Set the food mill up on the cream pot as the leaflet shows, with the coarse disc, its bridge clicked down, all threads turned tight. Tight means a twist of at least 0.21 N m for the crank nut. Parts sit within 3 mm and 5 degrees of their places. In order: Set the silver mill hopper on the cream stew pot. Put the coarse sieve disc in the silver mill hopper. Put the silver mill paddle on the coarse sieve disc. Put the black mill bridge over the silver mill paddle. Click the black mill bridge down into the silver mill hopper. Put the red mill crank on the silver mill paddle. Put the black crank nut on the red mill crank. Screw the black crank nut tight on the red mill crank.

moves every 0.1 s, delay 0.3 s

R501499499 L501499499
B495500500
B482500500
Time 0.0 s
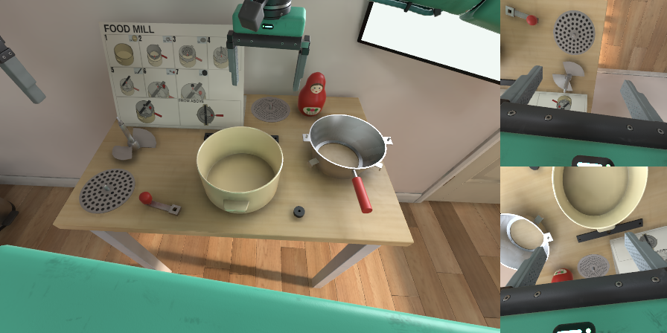C553 R509564350499600500401499517110e593519312 L395557336499600500402499517110e345518259

L500498496 B468500500
B463500500
B468500500
B482500501
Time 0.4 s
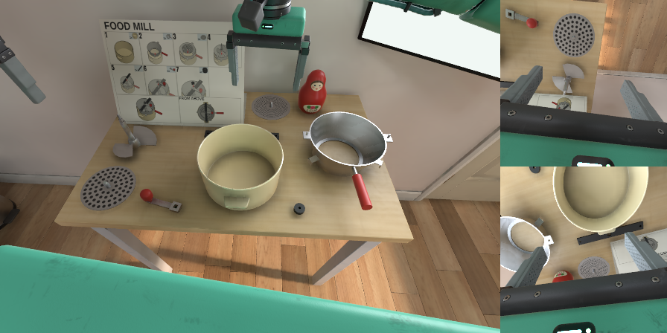C553 R509565349499600499401499517110e593519312 L395558335499600499402500517110e345518259

hold
hold
hold
hold
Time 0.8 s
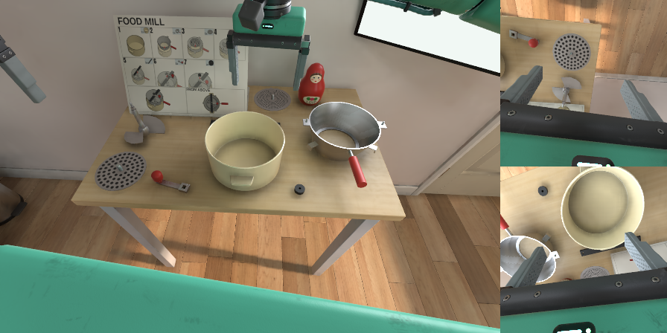C552 R509563351499600500401499517110e593520315 L395557337500600501402499517110e345518262

hold
hold
hold
hold
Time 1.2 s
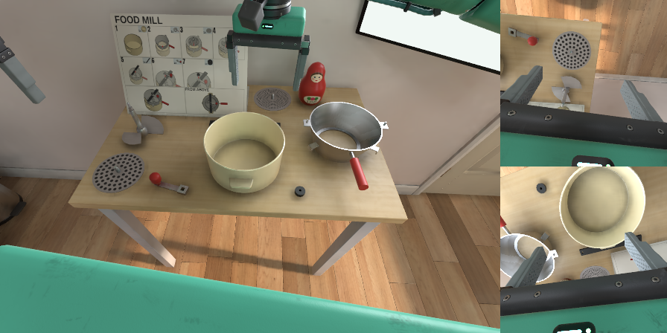C553 R509564350499600500401499517110e593519312 L395557336500600500402500517110e345518259

hold
hold
R508504498501508501460
R516511499501517503460
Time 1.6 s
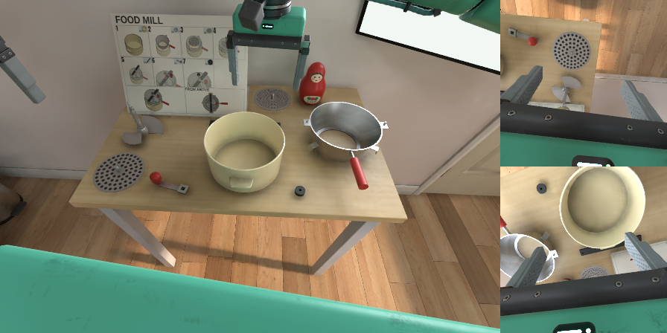C553 R509564350499600500401499517110e593519312 L395557336499600500402500517110e345518259

R524518499502527504460
R529521499503535505460
R531523499503539506500
R532523499504541506500
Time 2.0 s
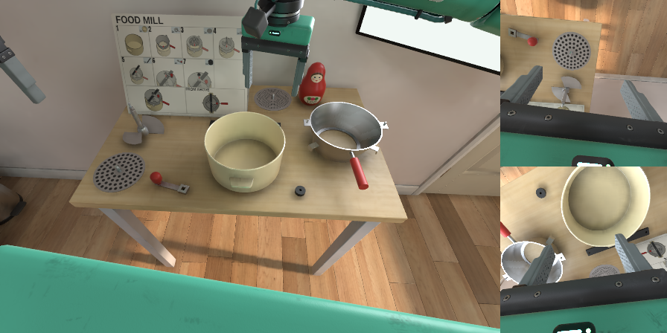C553 R513567350497600501406497533074e597520311 L395557336500600500402500517110e345518259

R533523500505541504500e531504483
R534524500506542503500e528503483
R534523499507541502500e524503484
R535524499507541502500e520504486
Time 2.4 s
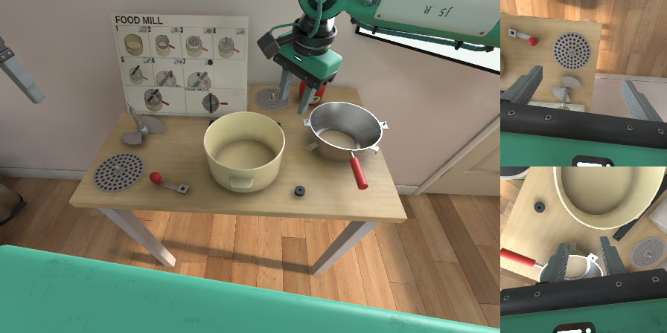C553 R527579350492599511447487583045e615525303 L395557336500600500402500517110e344518259

R535523500507541501500
R535523499507541500500
R533522498506538499500
R531520498505535498500
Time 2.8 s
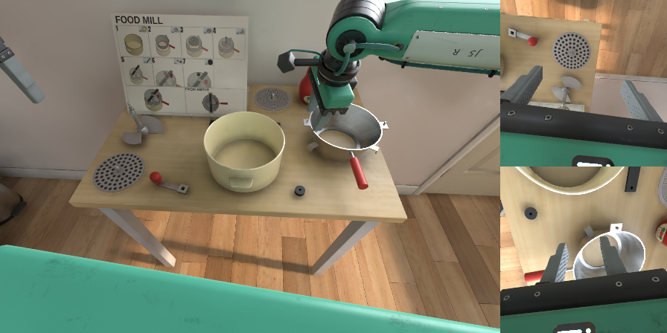C553 R540588349499598522496478598045e622526298 L395557336500600500402500517110e344518259

R524514498504526498500
R516509499503516499500
R509504498501508499500
hold
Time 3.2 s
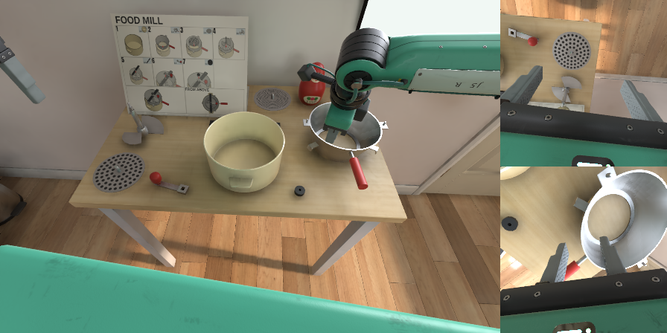C553 R553597349514596526546471584045e627528294 L395557336500600500402500517110e344518259

R501499499
hold
hold
hold
hold
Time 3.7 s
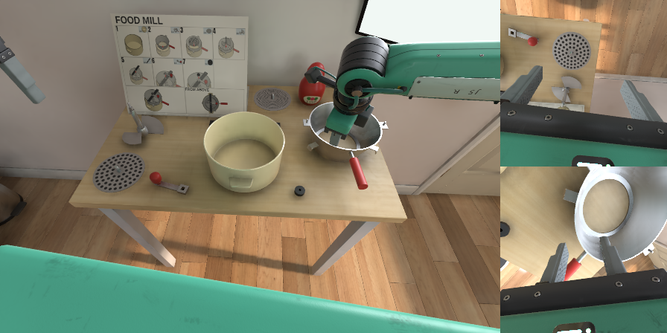C553 R556599349518595526554469578045e628529294 L395557336500600500402500517110e344518259

R501499498
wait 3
R499508499e499501502
R498518499
R499527502
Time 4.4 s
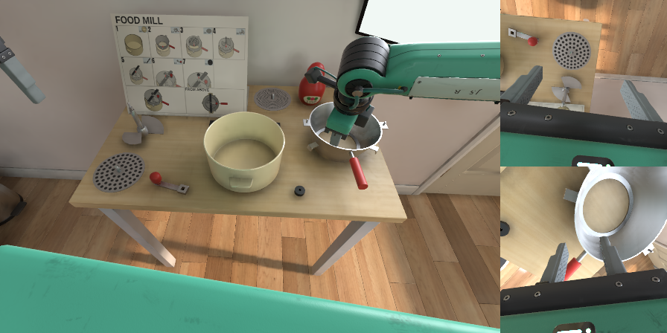C553 R556599348518595526554469578045e628529294 L395557336500600500402500517110e344518259

R502531505501499500500
R504530506
R505527505
R504520504
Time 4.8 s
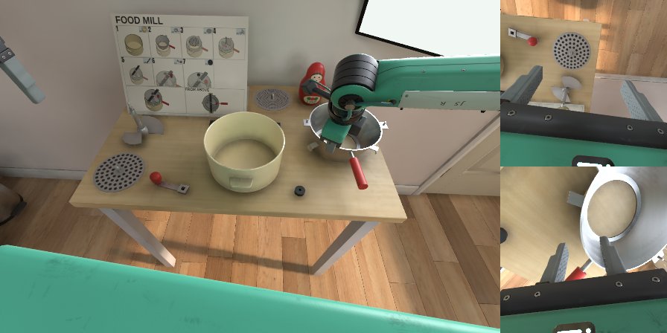C553 R555608349518595526554469579045e627532296 L395557336500600500402500517110e344518259

R503513503
R502506501
hold
hold
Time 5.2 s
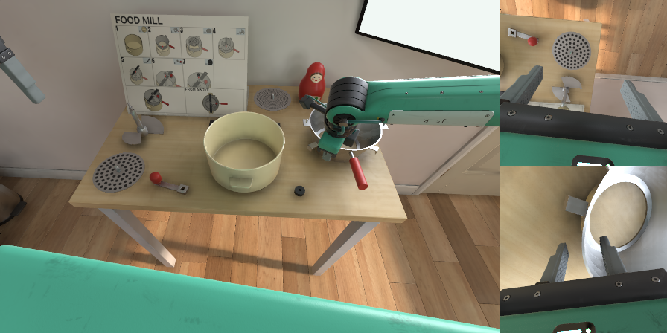C553 R557618352518595526553468579045e627538297 L395557336499600500402499517110e344518259

R501499499500500500460
R501500499500500500460
R500500499500500500460
R500499499500500501476
hold
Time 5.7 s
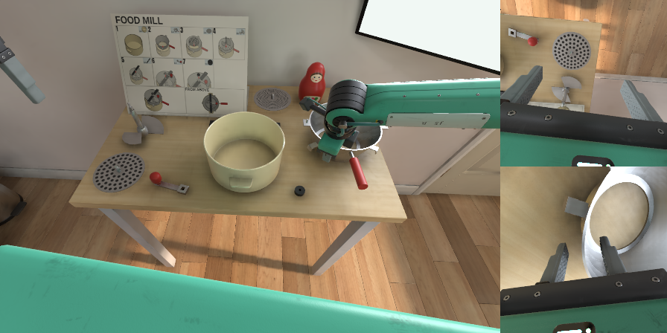C553 R557619352518595526553468579045e627539298 L395557336500600500402500517110e344518259

hold
hold
hold
R500490499
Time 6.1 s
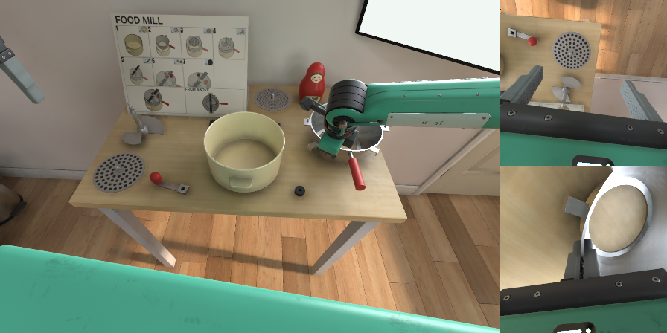C553 R557619352517595527553468579002e627539297 L395557336500600500402500517110e344518259

R499478498500498501500e500487497
R498465499501489500500
R495458498501480498500
R491457497501475498500
R488461496501474499500
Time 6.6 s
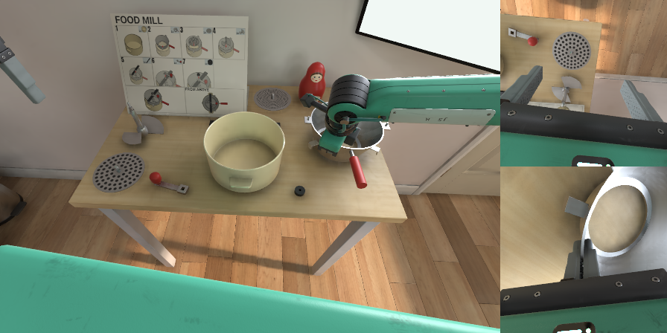C553 R557616352516595526552470580002e627537296 L395557336499600500402499517110e344518259

R484464495501474499500
R481466493501474499500e498484496
R475469491502473499500
R471473490502473499500
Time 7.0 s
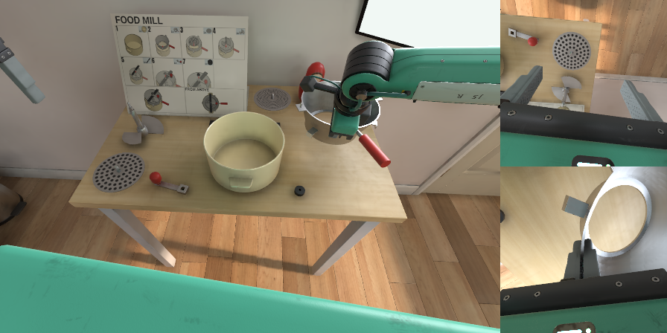C553 R553599351507595531522468592002e630530292 L395557336500600500402500517110e344518259

R469479489502474499500
R466483488502474500500
R465488487502474500500
R464492486502473500500e485499512
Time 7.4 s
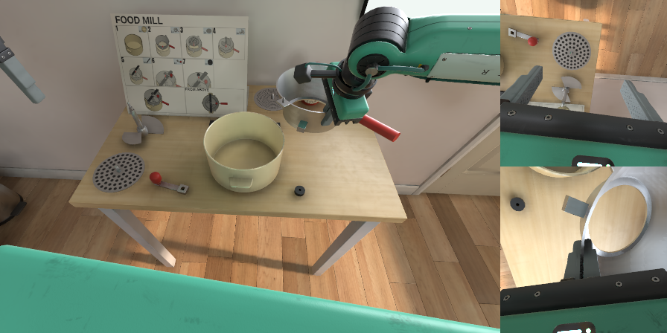C553 R543587348495595532483468593002e628524291 L395557336499600500402499517110e344518259

R464500486502473500500e485502513
R466508487502474501500e486508514
R473519489501476501500e489516514
R482525492501478501500e493519511
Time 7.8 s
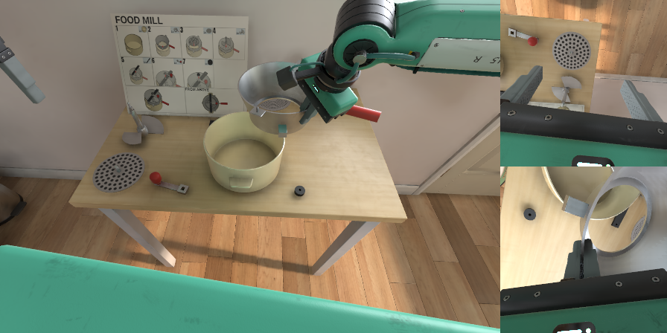C553 R525582343482594529444466576002e622523297 L395557336499600500402499517110e344518259

R491524495501486501500
R498517498502494501500
R501508498
R501501499
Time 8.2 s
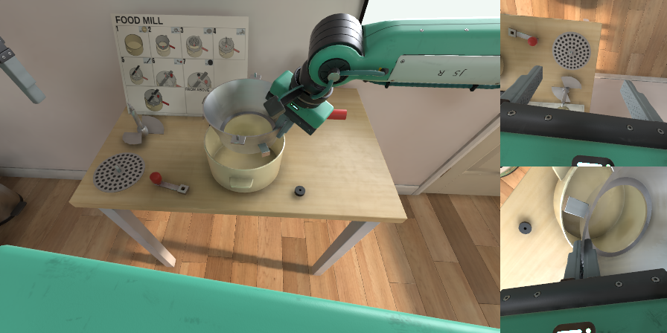C553 R515589339473594522423466554002e619529302 L395557336500600500402500517110e345518259

hold
hold
R502504500499500501500
R503510500498499501500
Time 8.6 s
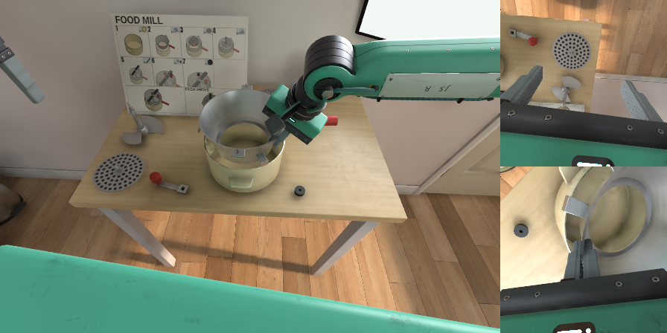C553 R514594339472594521421465550002e618532303 L395557336499600500402499517110e344518259

R503512500
R502511500
R501508499
R500505498
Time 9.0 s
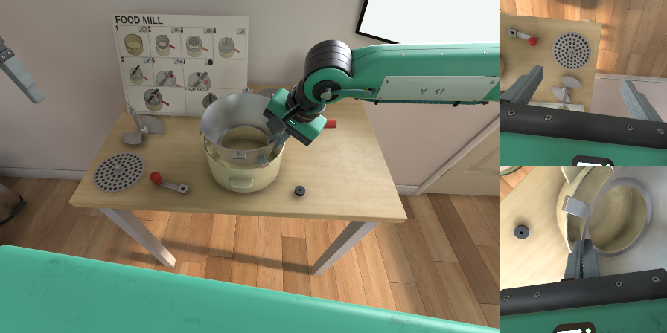C553 R515598339471594519420466550002e619533303 L395557336500600500402500517110e344518259

hold
R501499499
hold
hold
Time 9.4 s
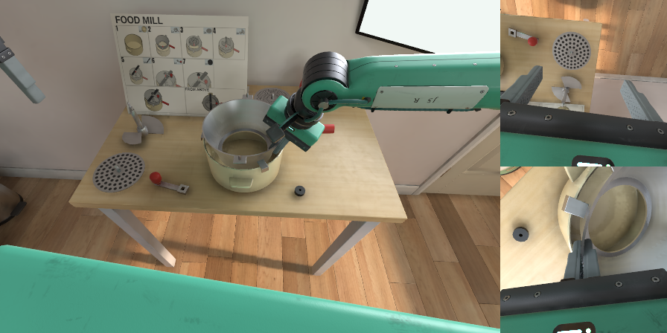C553 R515601340471594519420466550002e619536303 L395557336500600500402500517110e344518259

R501500499500500500524
hold
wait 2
R502495499
R504486499
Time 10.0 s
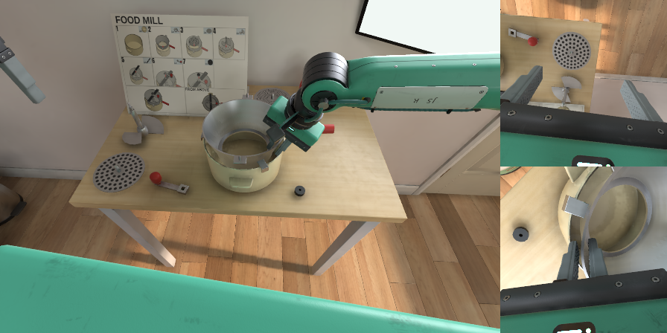C553 R515602340471594519420466550025e619536304 L395557336500600500402500517110e344518259

R508476503500501500500
R514467511499503499500
R520464521498510497529
R524468529496519495500e495477497
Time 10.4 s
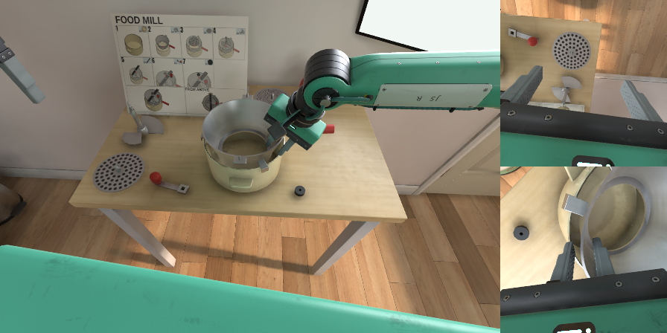C553 R516599340471594519420466550026e619535303 L395557336500600500402500517110e344518259

R524474534495526494500e489477501
R525477537494528494500e485481504
R525481538493528495500e483487507
R525484539493529496500e481490509
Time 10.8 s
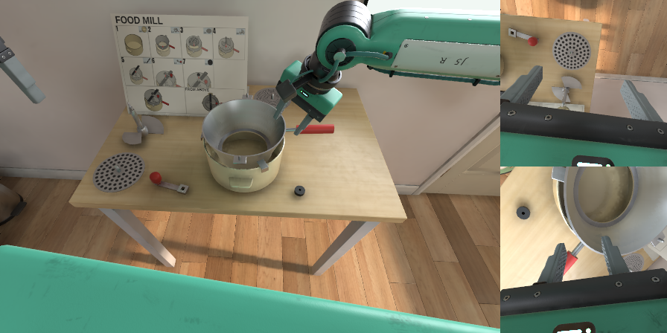C553 R523586348478596519428471562055e620528300 L395557336499600500402499517110e344518259

R524485540493529496500e478492511
R524487539492528497500e476495512
R522490537492527498500
R520493534493524499500
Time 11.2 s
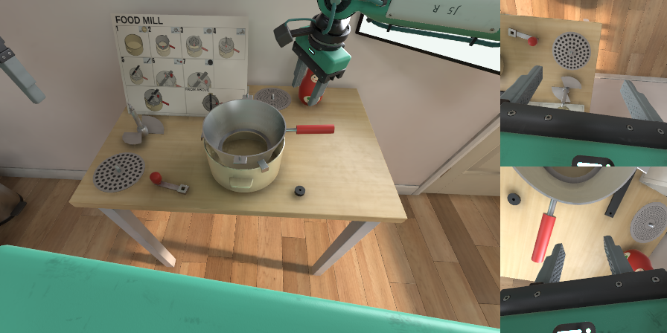C553 R534578365492599515458484589055e613521303 L395557336499600500402499517110e344518259

R516498527495519499500
R511504516497512500500
R506505507499506500500
R503502502
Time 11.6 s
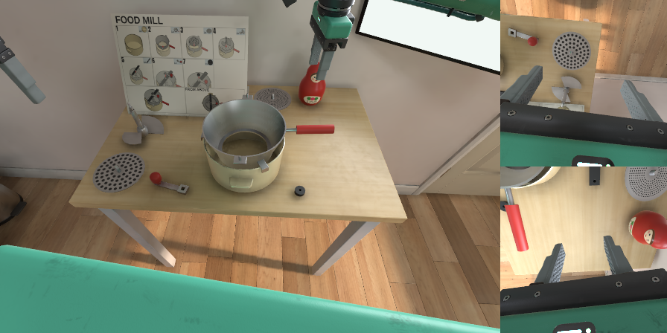C553 R544574381499600503496497600055e604520308 L395557336499600500402499517110e344518259

hold
hold
hold
hold
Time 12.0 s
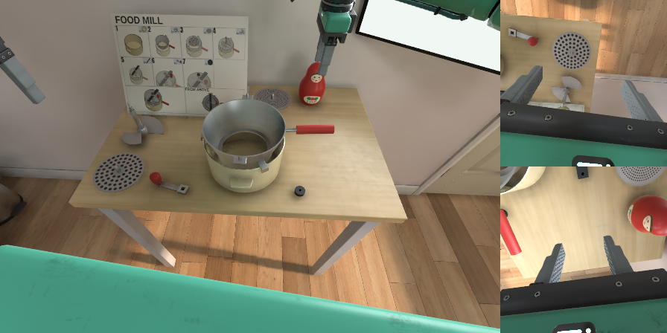C553 R547576386499600500508500600055e601522310 L395557336499600500402499517110e344518259

R501499499 L501500501501500500500
L500501504503501500500
L499503507506502500500e499502499
L499504510508502500500e499502497
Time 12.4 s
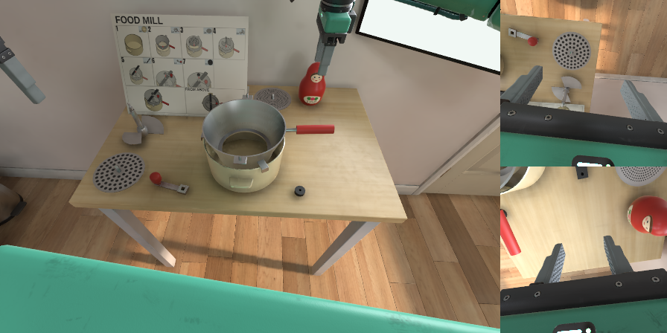C553 R546576386500600500508500600055e601522310 L395557336500600500402500517110e344518259

L499505514511503500500e499504498
L500506518513505500500e498507498
L500505523515506500500e497509499
L500505525517507501500e496511498
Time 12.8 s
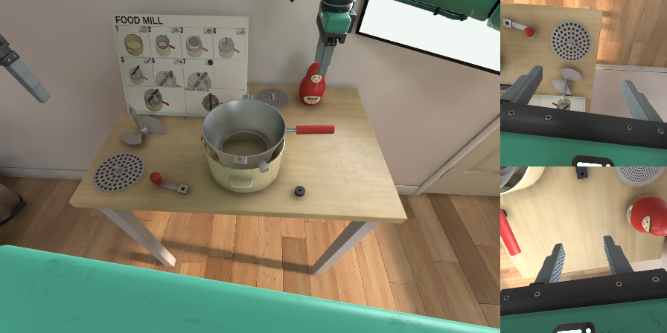C553 R547576386500600500508500600055e601522310 L395559340500600509402498520110e344519258

L501503528519509501500e496512497
L503500530522511502500e496513496
L506497531524512503500e496515498
L510492532526515505500e496516499
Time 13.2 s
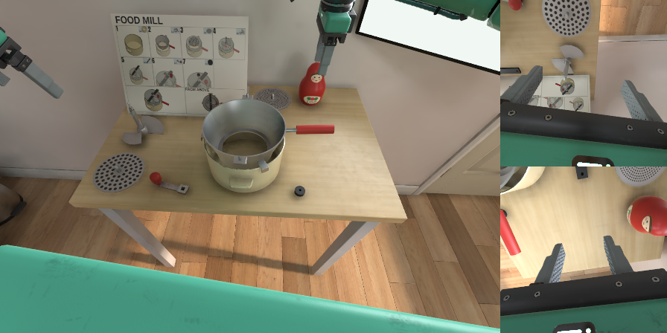C553 R546576386500600500508500600055e601522310 L394562351502595531404492528110e342523257

L513486532528518507500e496516499
L516480530530520510500e496516498
L520473526532522513500e497515499
L523467521534525517500e497514497
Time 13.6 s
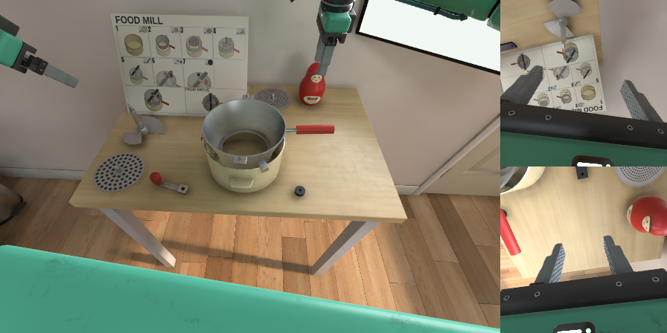C553 R547576386500600500508500600055e601522310 L397560365507579561413475542110e341529255

L526461514537527522500e498512496
L528457506539526526500e498510495
L531454497540526530500e498510495
L532456489541525531500e498511495
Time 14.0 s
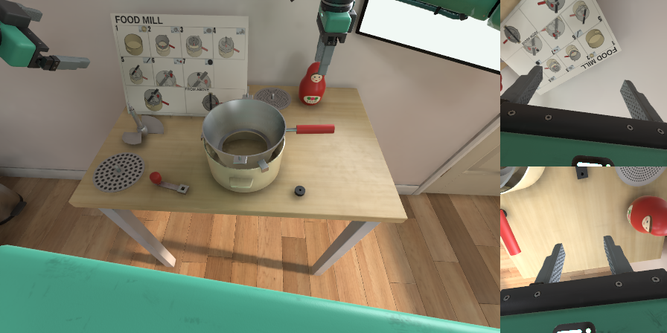C553 R547576386500600500508500600055e601522310 L407547376523540588443432546110e339535253

L534461482542524530500e498512496
L537468475541524529500e499514501
L538479471537525526500
L538489468532525522500e499518510
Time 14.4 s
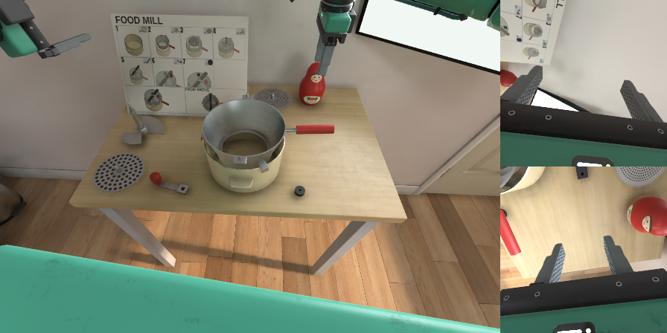C553 R547576386500600500508500600055e601522310 L419531373544505589486402513110e339538251

L538502467527525521500e499519514
L537514467523525521500e500516518
L533526468519526523500e500513519
L528535470515525525500e501511521
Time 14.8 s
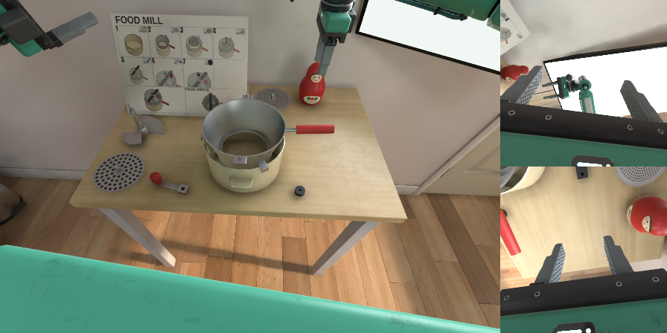C553 R547576386500600500508500600055e601522310 L434524361575485565516409461110e338544251

Re499502501 L522544472512524527500e502509521
L515551475510522529500e501506521
L506554479509520530500e503503521
L497556484507518531500
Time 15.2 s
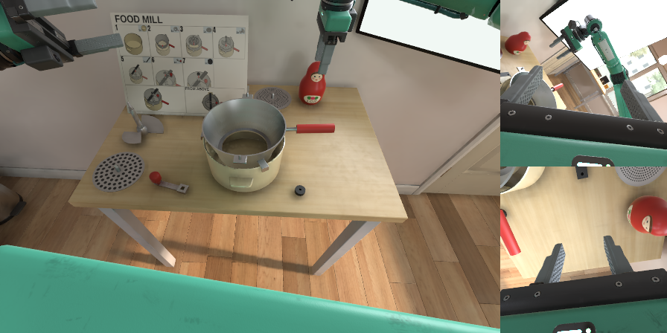C553 R547575386500600500508500600055e601522310 L447536348595502530524431431110e338549258

L488553489505516532500
L480551493504513533500e504499519
L473547497503511533500e504499518
Re497500502 L469541500503509532500e504494517
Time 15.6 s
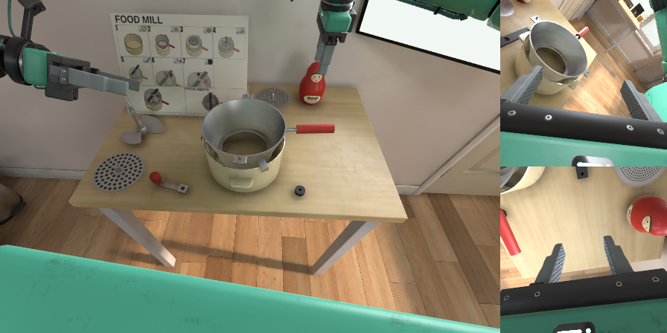C553 R547575386500600500508500600055e601522310 L447560340591541506527453416110e339551265

Re497501502 L465534503502506530500e504493515
L459530506502505532500e505492514
L456526507502504532500e505492514
L462516507501502527500e504492512
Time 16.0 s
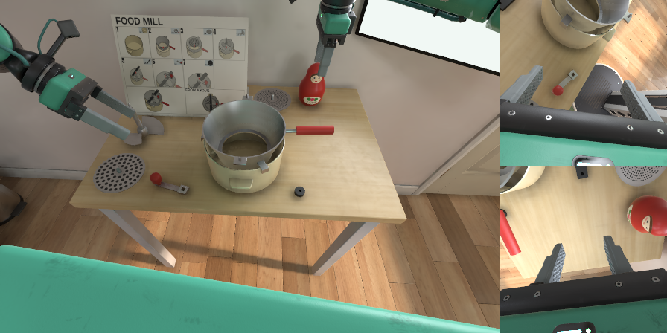C553 R546576386500600500508500600055e601522310 L437579340566575497531469410110e341551271

L466509506501500523500e504493510
L469505505501499520500e503492507
L473502504501499517500
L478500504501499514500
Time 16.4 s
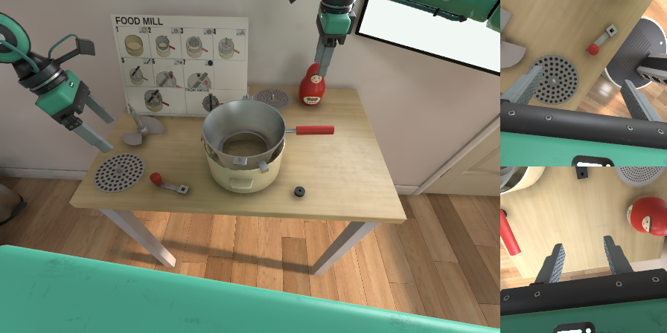C553 R546576386500600500508500600055e601522310 L419589344529596497536486408110e342548275

L483500503501499511500
L488499501500499508500
L493498500500500506500
L497498500
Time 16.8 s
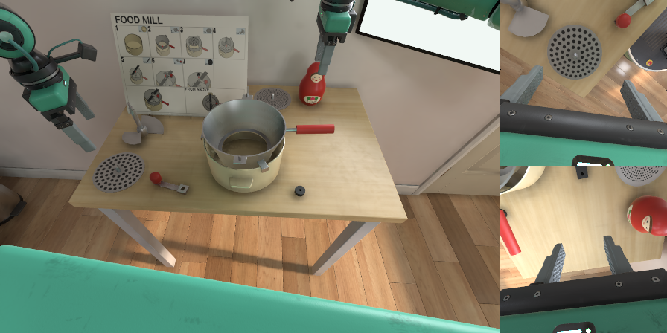C553 R546575386500600500508500600055e601522310 L407589346505600500540498408110e343545278

hold
hold
hold
hold
